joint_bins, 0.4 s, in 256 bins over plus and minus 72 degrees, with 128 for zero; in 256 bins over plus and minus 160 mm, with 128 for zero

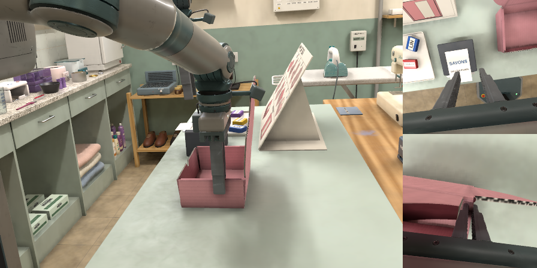R joints 85 13 -111 90 -96 67 -105, 585 -3 49, 0 0 -100, 8 -100 0, 9. L joints 85 66 -94 135 79 -84 74, 443 321 182, 7 1 -100, 8 -100 0, 45. Torso joints 837. Base. Camera 762 -779 406, -25 92 -29, 97 24 -7

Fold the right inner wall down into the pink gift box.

128 128 128 128 128 128 128 63 128 128 128 128 128 128 128 90 128 128 128 128
